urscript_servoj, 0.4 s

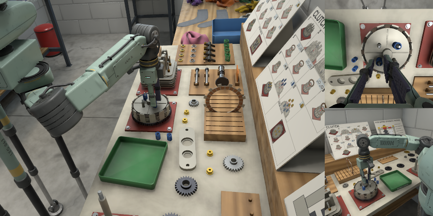R joints 52 110 -73 116 116 -96 68, 621 77 104, 0 0 -100, -1 100 0, 25. Torso joints 594. Base. Camera 832 -716 691, -18 77 -61, 98 16 -9
servoj([0.9047, 1.9223, -1.2674, 2.0164, 2.0195, -1.6762, 1.1802])
rq_move(201)
set_torso([0.594])
set_base([0.000, 0.000, 0.0000])

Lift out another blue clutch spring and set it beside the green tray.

rq_move(255)
set_base([0.000, 0.000, 0.0001])
